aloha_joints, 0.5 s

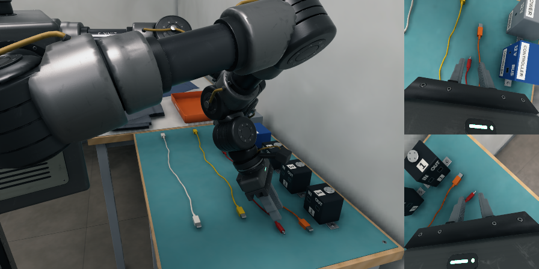R joints 104 6 -134 113 -72 -18 62, 515 -225 63, 35 -38 -86, -73 -69 0, 31. L joints 94 -15 -137 53 -82 11 53, 618 151 64, 13 56 -82, 97 -22 0, 31. Torso joints 720. Base. Camera 97 -634 522, 43 79 -43, 88 -48 0
[1.637, -0.265, -2.392, 0.919, -1.433, 0.199, 0.921, 0.29, 1.818, 0.109, -2.347, 1.974, -1.262, -0.314, 1.076, 0.28, 0.720, 0.000, 0.000, 0.000]

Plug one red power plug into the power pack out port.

[1.554, -0.275, -2.431, 0.849, -1.401, 0.173, 0.920, 0.22, 1.819, 0.109, -2.347, 1.975, -1.262, -0.314, 1.076, 0.28, 0.720, 0.000, 0.000, 0.000]
